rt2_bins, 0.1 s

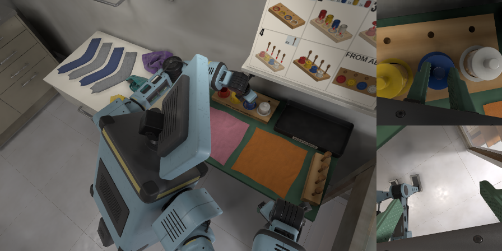R 299 -418 935, 0 0 -100, 0 -100 0, 110. L 644 47 883, 43 -1 -90, -3 -100 -1, 26. Base. Camera 108 -400 1813, 19 48 -85, 80 -58 -15

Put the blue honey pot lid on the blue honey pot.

0 128 128 128 128 128 128 0 128 128 128 128 128 128 174 128 128 128
